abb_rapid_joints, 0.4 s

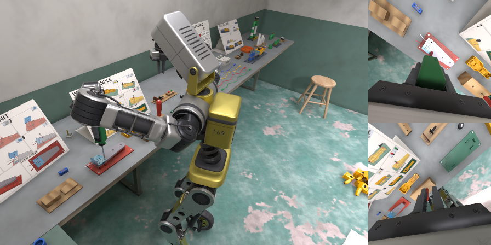R joints 104 74 -74 115 -72 115 97, 340 -330 317, 0 0 -100, -77 -64 0, 15. L joints 126 32 -126 104 -64 70 63, 435 148 211, 1 0 -100, 10 -100 0, 42. Torso joints 433. Base. Camera -123 823 883, 21 -78 -59, -95 -30 6
T_ROB_R: MoveAbsJ [104.4,73.7,-73.6,115.2,-72.2,115.1,96.5], vmax, fine, tool0;
T_ROB_R: g_MoveTo 14.7;
T_ROB_L: MoveAbsJ [125.6,32.3,-126.1,103.6,-63.6,70.1,62.8], vmax, fine, tool0;
T_ROB_L: g_MoveTo 41.8;
Set_torso [433.1];
Set_base [0.0,0.0,0.0];

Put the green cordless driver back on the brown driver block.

T_ROB_R: MoveAbsJ [104.4,73.8,-73.6,115.3,-72.2,115.1,96.5], vmax, fine, tool0;
T_ROB_L: MoveAbsJ [126.2,32.4,-125.7,103.4,-63.1,70.8,62.6], vmax, fine, tool0;
T_ROB_L: g_MoveTo 31.8;
Set_base [0.2,0.1,0.0];
